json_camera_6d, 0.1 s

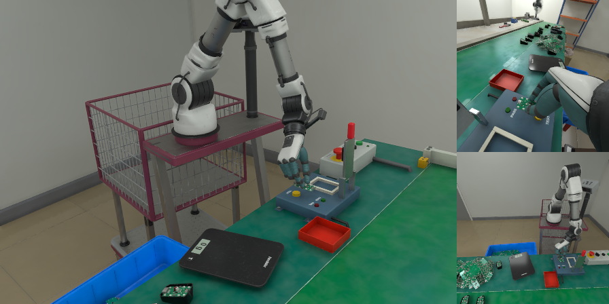R 214 85 1187, 35 93 12, -64 33 -69, 6, tips 15 30 124, 16 58 126, 7 44 67, -10 42 59. Camera 646, -5 -92 -40
{"arm": {"position": [0.214, 0.085, 1.187], "rotation": [0.683, -0.167, -0.711, -0.640, 0.332, -0.693], "gripper": 0.006, "thumb": [0.015, 0.030, 0.124], "index": [0.016, 0.058, 0.126], "middle": [0.007, 0.044, 0.067], "ring": [-0.010, 0.042, 0.059]}}

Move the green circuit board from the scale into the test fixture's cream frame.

{"arm": {"position": [0.249, 0.071, 1.223], "rotation": [0.668, -0.158, -0.728, -0.660, 0.327, -0.676], "gripper": 0.000, "thumb": [0.016, 0.036, 0.123], "index": [0.017, 0.052, 0.125], "middle": [0.007, 0.044, 0.067], "ring": [-0.010, 0.042, 0.059]}}
